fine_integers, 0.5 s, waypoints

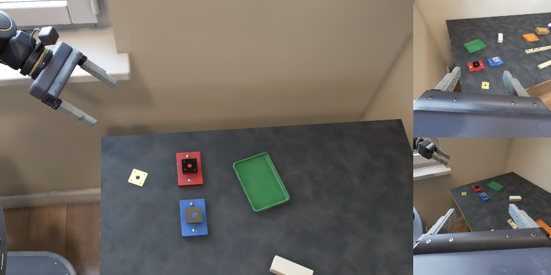R 387 -162 284, 44 80 -40, 89 -43 13, 110. L 398 305 235, 80 -29 -53, -33 -94 2, 88. Camera 558 -239 1056, 5 49 -87, 100 -3 4
38702,-16241,28439,-18779,-12970,-13412,11000,39844,30512,23510,25669,-4175,14215,8800

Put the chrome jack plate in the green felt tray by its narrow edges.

38698,-16232,28437,-18772,-12974,-13414,11000,45983,23036,17591,27278,-3199,12817,7400
